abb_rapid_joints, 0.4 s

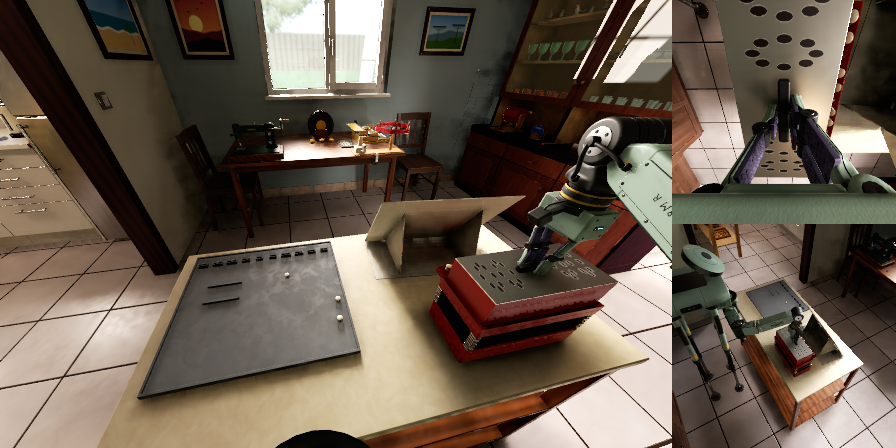R joints 100 108 -75 78 -75 107 -110, 520 -472 234, 0 -1 -100, 100 5 0, 14. Torso joints 615. Base. Camera 243 -12 571, 81 -11 -58, -13 -99 0
MoveAbsJ [99.6,108.0,-75.3,78.3,-74.9,107.4,-109.7], vmax, fine, tool0;
g_MoveTo 13.6;
Set_torso [615.1];
Set_base [0.0,0.0,0.0];

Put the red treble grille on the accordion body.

MoveAbsJ [99.6,107.9,-75.2,78.3,-74.9,107.4,-109.8], vmax, fine, tool0;
g_MoveTo 23.8;
Set_base [0.0,-0.1,0.0];
